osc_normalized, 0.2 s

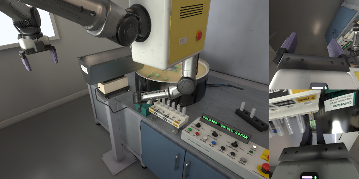R 270 -198 176, 2 -88 -48, 100 2 0, 16. L 313 438 635, 0 0 -100, 0 -100 0, 94. Base. Camera -438 622 858, 65 -59 -48, -69 -72 -6

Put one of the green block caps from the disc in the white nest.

[-0.015, -0.004, -0.138, -0.052, -0.002, -0.080, 0.78, 0.000, 0.000, 0.000, 0.000, 0.000, 0.000, -1.00, 0.000, 0.000, 0.000]
